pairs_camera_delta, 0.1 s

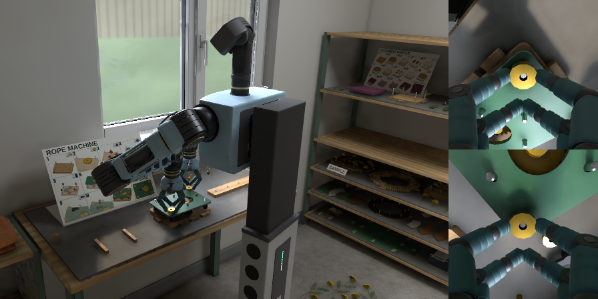R -153 156 1725, -4 94 34, -99 0 -12, 22, tips 18 -19 130, 19 19 130, -19 6 126, -19 -6 126. L -203 221 1540, -5 93 37, -100 -5 -3, 22, tips 19 19 130, 19 -19 130, -19 -6 126, -19 5 126. Base. Camera 820, 4 -94 -34

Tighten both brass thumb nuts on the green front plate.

R: position x=+12 y=+1 z=-2 rotation rx=-1.5 ry=+32.9 rz=+11.9 grip=-15 thumb thumb_x=+1 thumb_y=+18 thumb_z=-6 index index_x=+0 index_y=-26 index_z=-12 middle middle_x=+0 middle_y=-12 middle_z=-6 ring ring_x=+0 ring_y=+13 ring_z=-6 | L: position x=+11 y=+1 z=-3 rotation rx=-1.4 ry=+33.1 rz=+12.0 grip=-15 thumb thumb_x=+0 thumb_y=-19 thumb_z=-7 index index_x=+0 index_y=+28 index_z=-13 middle middle_x=+0 middle_y=+14 middle_z=-7 ring ring_x=+0 ring_y=-14 ring_z=-7 | base forward=+0 left=+0 turn_left=+0.0
